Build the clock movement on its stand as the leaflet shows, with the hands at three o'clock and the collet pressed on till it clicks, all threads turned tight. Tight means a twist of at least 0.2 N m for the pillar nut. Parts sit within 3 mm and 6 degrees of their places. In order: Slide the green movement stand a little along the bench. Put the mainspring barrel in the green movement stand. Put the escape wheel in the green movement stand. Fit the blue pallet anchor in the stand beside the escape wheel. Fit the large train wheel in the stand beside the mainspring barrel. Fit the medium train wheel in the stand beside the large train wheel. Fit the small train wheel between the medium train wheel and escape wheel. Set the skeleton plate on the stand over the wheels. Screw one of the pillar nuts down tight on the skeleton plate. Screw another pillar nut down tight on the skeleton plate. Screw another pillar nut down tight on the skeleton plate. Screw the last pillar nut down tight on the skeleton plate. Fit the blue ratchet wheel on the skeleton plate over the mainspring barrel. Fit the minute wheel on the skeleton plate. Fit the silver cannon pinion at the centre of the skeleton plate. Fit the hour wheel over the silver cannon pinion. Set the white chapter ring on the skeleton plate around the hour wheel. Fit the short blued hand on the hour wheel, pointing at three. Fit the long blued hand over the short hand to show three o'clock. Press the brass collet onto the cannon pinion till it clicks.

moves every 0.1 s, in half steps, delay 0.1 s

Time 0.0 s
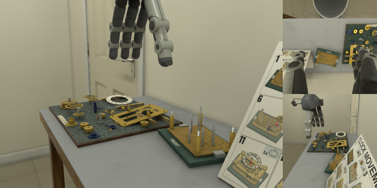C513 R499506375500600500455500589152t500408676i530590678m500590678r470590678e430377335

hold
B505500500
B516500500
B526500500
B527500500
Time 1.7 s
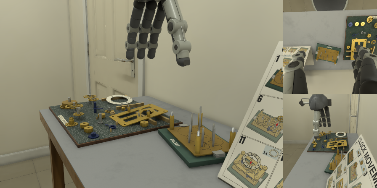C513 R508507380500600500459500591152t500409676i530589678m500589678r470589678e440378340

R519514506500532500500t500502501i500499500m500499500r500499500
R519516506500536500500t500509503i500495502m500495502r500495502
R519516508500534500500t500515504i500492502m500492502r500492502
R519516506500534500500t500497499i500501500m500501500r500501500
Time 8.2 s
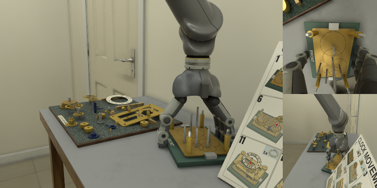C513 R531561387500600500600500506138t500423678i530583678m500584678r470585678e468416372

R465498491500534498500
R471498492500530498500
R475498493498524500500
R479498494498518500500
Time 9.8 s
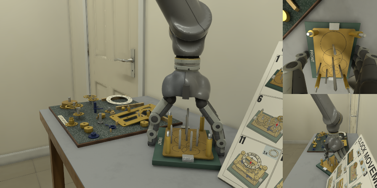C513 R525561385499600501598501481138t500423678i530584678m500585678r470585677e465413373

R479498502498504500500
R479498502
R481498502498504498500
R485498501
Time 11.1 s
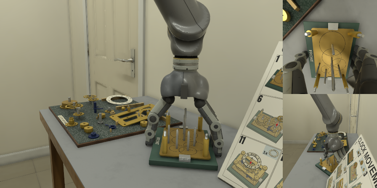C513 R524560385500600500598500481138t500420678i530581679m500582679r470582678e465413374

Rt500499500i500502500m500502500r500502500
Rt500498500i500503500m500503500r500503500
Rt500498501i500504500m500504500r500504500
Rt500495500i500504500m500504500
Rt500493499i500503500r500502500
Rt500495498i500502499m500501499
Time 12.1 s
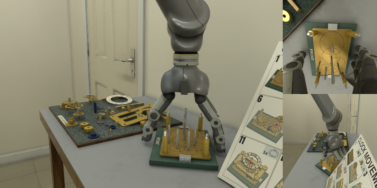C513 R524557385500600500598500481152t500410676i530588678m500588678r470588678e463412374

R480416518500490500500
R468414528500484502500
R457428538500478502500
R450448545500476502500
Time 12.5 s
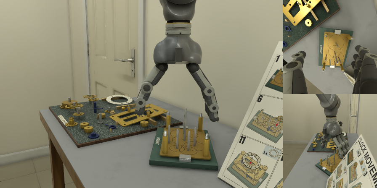C513 R518538391501600501600499493152t500410676i530588678m500589678r470588678e451398370

R452468543500478502500
R467482530498484500500
R482492517500492500500
R495496505500496502500
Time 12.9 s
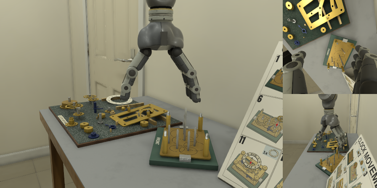C513 R510533398501600500600499505152t500410676i530588678m500588678r470588678e445394371

hold
hold
hold
Rt500499500i500502499r500502499
R500500500i500512495m500501500r500512495
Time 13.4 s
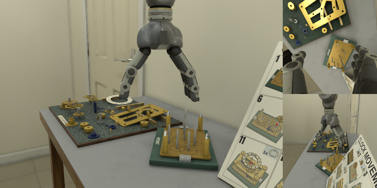C513 R510532398500600500600500506152t500410676i530588678m500588678r470588678e445394371

Rt500498500i500521490r500517492
Ri500525487m500502500r500524487
Ri500518489r500523486
Ri500515489r500519487
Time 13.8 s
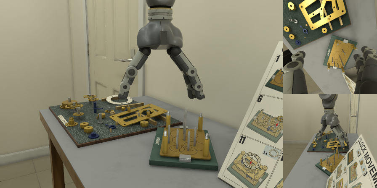C513 R510532398500600500600500506152t500408676i530608669m500590678r470605671e445394371

Ri500511491r500511491
hold
hold
R490500508500496500500t500509500i500501499m500491500
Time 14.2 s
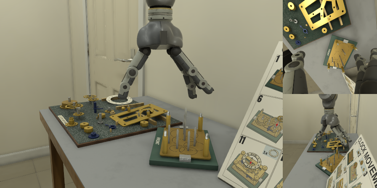C513 R510532398500600500600500506152t500407676i530624658m500591678r470622659e445394371

R480500518500490500500t500512500m500488500
R460502535500482500500t500511500m500489500
R445502548500474500500t500509499m500490499
R435502560500468500500t500507500m500489500e465494519
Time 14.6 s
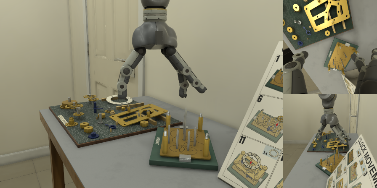C513 R505533402500600500599500514137t500419676i530625657m500579678r470621660e443393371

R427502567500464500500t500507500m500489500
R423504568500464500500t500506500m500488500
R425504566500464500500t500507500m500489500
R427502567500462500500t500507499m500489500
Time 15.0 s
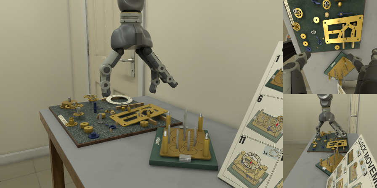C513 R490533416500600500592500539115t500427677i530625657m500566678r470621660e436392376

R425502568500464500500t500508499m500488500
R425504566500464500500t500508500m500488500
R425504566502464500500t500509500m500490500
R427502569502464500500t500509500m500495500
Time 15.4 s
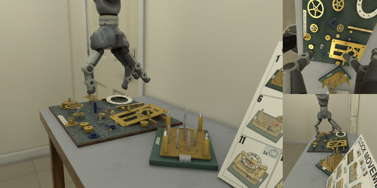C513 R473534431500600500577500564093t500435676i530625657m500551678r470621660e429393380

R427502569500464500500t500510500m500497500
R425504566500464502500t500510500
R425502566500464502500t500509500
R425502566502464500500t500502499i500499501m500494499r500503497
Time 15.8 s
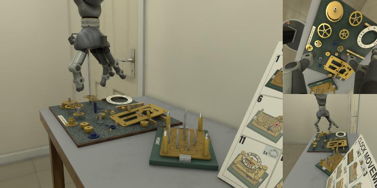C513 R455535448500600500554500584075t500447676i530625657m500546678r470621660e422396386

R425502566502464500500t500509499i500495505m500482497r500501499
R430502563500466500500t500502500i500500501m500498500r500504496
R435504558500468500500t500503500i500501499m500506501r500503497
R447510548502474500500
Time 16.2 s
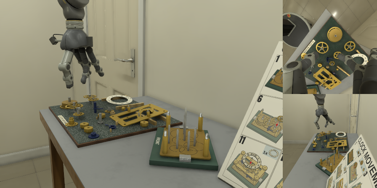C513 R440535461500600500532500595059t500453676i530622659m500535677r470620661e418400391

R458518536502480500500i500502498
R477524522500488500500r500503497
R490526510500494500500i500504496r500503497
R497518504r500503497
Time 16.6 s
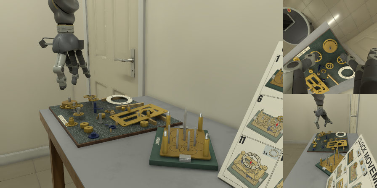C513 R431539469500600499517501599068t500453676i530622659m500545678r470618663e416405396

Rr500503497
hold
Rr500505496
Rr500506495
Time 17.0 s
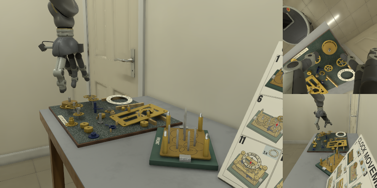C513 R430541470500600500516500599068t500453676i530622659m500545678r470615665e416406397

hold
Rr500505496
Rr500505496
Rr500505496
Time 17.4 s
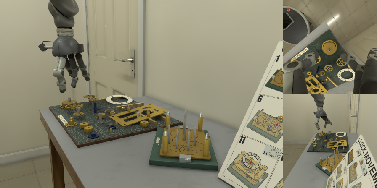C513 R430541469500600500516500599068t500453676i530622659m500545678r470619662e416406397

Rr500503497
hold
R500510498
R500522498e496512509
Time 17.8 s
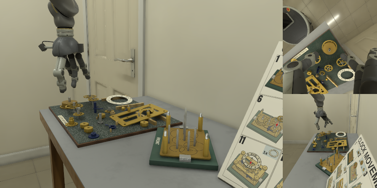C513 R430541469500600500516500599068t500453676i530622659m500545678r470624658e416406397

R502540500e497522516
R500550500
R500550498
R500542500
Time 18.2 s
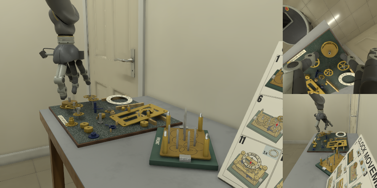C513 R431549469500600500516500599068t500453676i530622659m500545678r470624657e416411400

R500530500
R500520500
R500510500
hold
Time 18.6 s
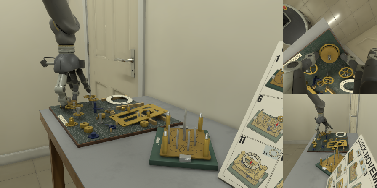C513 R431557469500600500516500599068t500453676i530622659m500545678r470624657e416415403

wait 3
Rt500505500i500503497m500495500
hold
Rt500505500m500495500
Rt500505500i500503497m500495500
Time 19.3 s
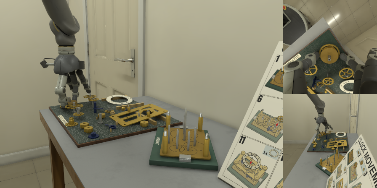C513 R431557469500600500516500599061t500456676i530622660m500541678r470624657e416415403

Rt500505500m500495500
Rt500505500m500495500
Rt500499500m500495500
Rt500502500m500495499
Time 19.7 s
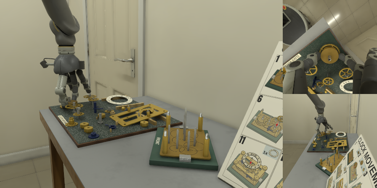C513 R431557469500600500516500599053t500459676i530621661m500536678r470624657e416415403

Rt500508498i500501499m500488497r500495505
Rt500514497i500497503m500482495r500493506
R500494498t500514497i500493505m500482495r500493506
R500484498t500514497i500492506m500481495r500492506
R500466500i500492506m500480495r500492506
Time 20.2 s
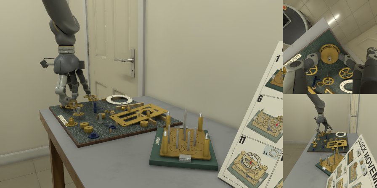C513 R431556469500600500516500599051t500461676i530615665m500535678r470618663e416415403

R500448500i500492505r500492506
R500444500i500494504r500492505
R500454498r500492505
R500472498i500496502r500494504
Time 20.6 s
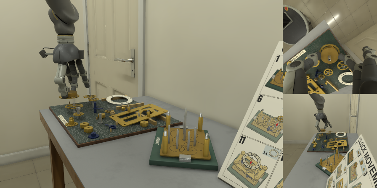C513 R431546469500600500516500599050t500461676i530607671m500535678r470608670e416409399

Ri500497502r500494503
R500498500
Ri500497501r500498501
Ri500499500r500496502
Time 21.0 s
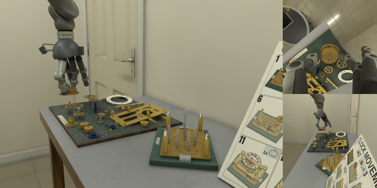C513 R431544469500600500516500599050t500461676i530603673m500535678r470601674e416407398

R505498495500502500500
R513496488500506500500i500496502r500497501
R529492477500514500500r500498501
R548486463502524500500
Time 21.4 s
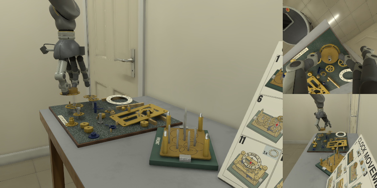C513 R433544468500600500519500598050t500461676i530600674m500535678r470597676e416407398

R563484452502530500500i500497501r500497501
R573482444500534502500
R573482442500536502500
R575482442500536500500i500498501
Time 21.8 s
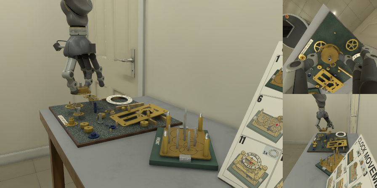C513 R447540457499600501542500591050t500461676i530596676m500535678r470594677e421402392

R575480442498536500500
R575480442498536500500
R576482440500536500500
R576482440500536500500
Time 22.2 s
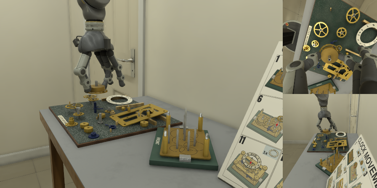C513 R464536444500600500565500576050t500461676i530595677m500535678r470594677e426397386

R576482440498536500500
R575482442498536500500
R575482444500534500500e518492483
R575482442500534500500
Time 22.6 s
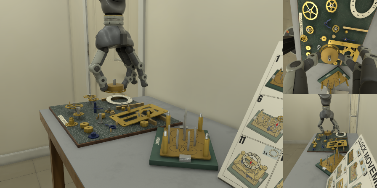C513 R483532430500600501585500552050t500461676i530594677m500535678r470594677e433394379

R573482442500536500500
R576482440498536500500
R576482440498536500500
R575482442500536498500
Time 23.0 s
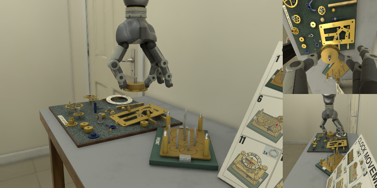C513 R497529418500600500595500530050t500461676i530594677m500535678r470594677e437393376

R575482442500536498500
R573482442500536500500
R573482444500534500500
R570482447500532500500
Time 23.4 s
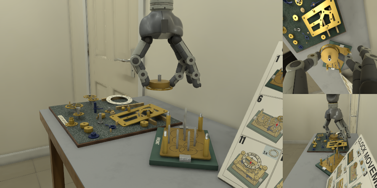C513 R513525405500600501600500503050t500461676i530594677m500535678r470594677e443394373

R561488453500528498500
R549500461500524498500
R532512472500516500500
R519522488500508500500
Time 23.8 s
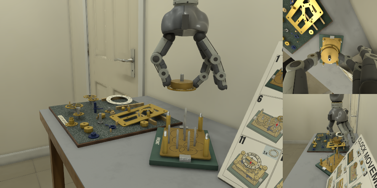C513 R526524396500600501598500482050t500461676i530594677m500535678r470594677e449396371

R507520495
hold
R498500500
hold
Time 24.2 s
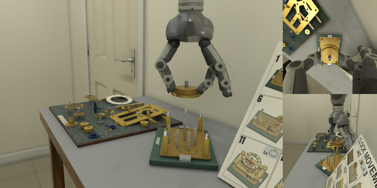C513 R528528395500600501598500480050t500461676i530594677m500535678r470594677e452399371

hold
hold
R500498500500502500500
hold
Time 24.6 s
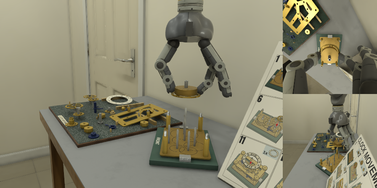C513 R527528395500600501598500480050t500461676i530594677m500535678r470594677e452399371

hold
R500506498
R500516498
R500526498
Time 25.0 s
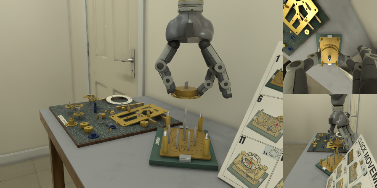C513 R528529395500600501598500479050t500461676i530594677m500535678r470594677e452399372

R500534500
R500540500
R500540498
R500530498
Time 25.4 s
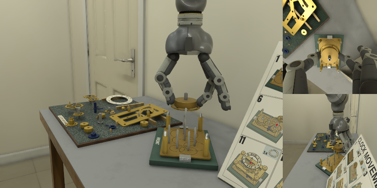C513 R528537395500600500598500479050t500461676i530594677m500535678r470594677e455403373

R500520500
R500516500
R500520500
R500528500
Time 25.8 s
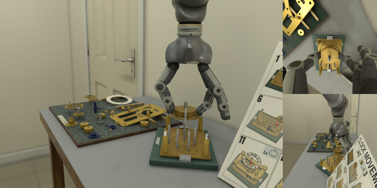C513 R528542395500600501598500479050t500461676i530594677m500535678r470594677e457406374

R500534500
R500534500
R500534498
R500530498
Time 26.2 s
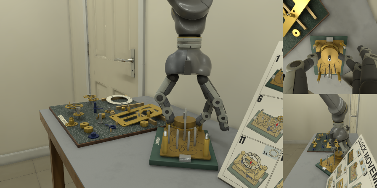C513 R528550395500600501598500479050t500461676i530594677m500535678r470594677e460410376

R500522500
R500512498
hold
hold
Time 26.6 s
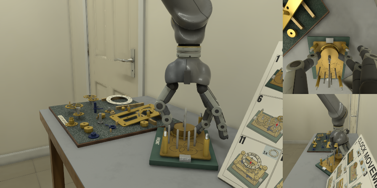C513 R528554395500600501598500479050t500461676i530594677m500535678r470594677e462413377

hold
R500498500
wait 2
Rt500507499m500490498
Rt500501500m500499500
Rt500498500m500501500
Rt500497500m500502500
Rt500496500m500503500
Rt500495500i500509496m500506500r500509496
Rt500497500i500517491r500519490
Rt500499500i500517490r500523486
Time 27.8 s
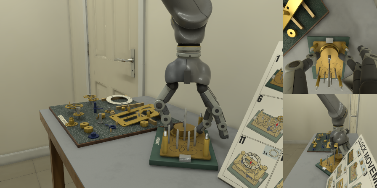C513 R528554395500600501598500479061t500456676i530599675m500540678r470599675e462413377

Ri500514490r500519487
Ri500512491r500512490
R498494500i500512491r500507494
R498482500
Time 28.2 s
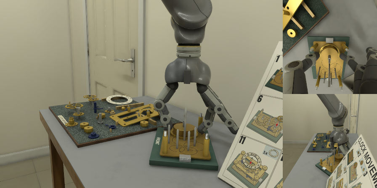C513 R528554395500600501598500479064t500455676i530618662m500543678r470621660e462412377

R496458501r500503498
R487432505498504500500i500502498
R468422516498514500500
R443432527500524500500
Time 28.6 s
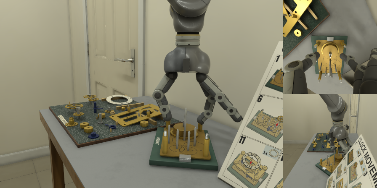C513 R527545395501600500598499478064t500455676i530624658m500543678r470625657e457407375

R427454536500530500500e424462521
R418476540498534500500e425476529
R413492545498534500500
R413498543498534500500
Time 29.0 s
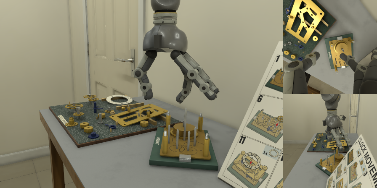C513 R509534404502600500589498454064t500455676i530625657m500543678r470625657e438397380

R416498542498536500500
R413498543498536500500
R413498543500536502500
R414498541500534502500
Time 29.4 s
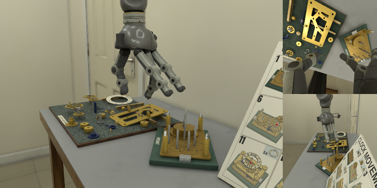C513 R490533413502600499573497432064t500455676i530625657m500543678r470625657e423395385

R416498542498534500500
R413498543498536500500
R413498543498536500500
R416498542500534500500
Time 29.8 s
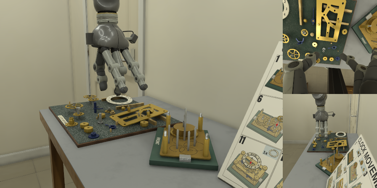C513 R474533421502600497555497416064t500455676i530625657m500543678r470625657e411395387

R418502540500534500500
R419508538498534502500
R432524535498528502500
R452548525500520500500
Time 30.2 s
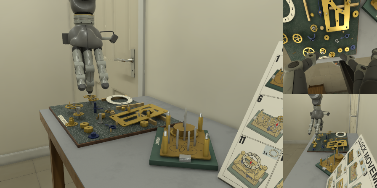C513 R455533430502600496530496405064t500455676i530625657m500543678r470625657e396396390

R472554515500512500500
R488544508
R498526502
R498510498
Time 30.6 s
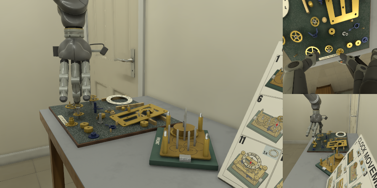C513 R448544434501600495520495402064t500455676i530625657m500543678r470625657e393404396

hold
hold
R502500500
hold
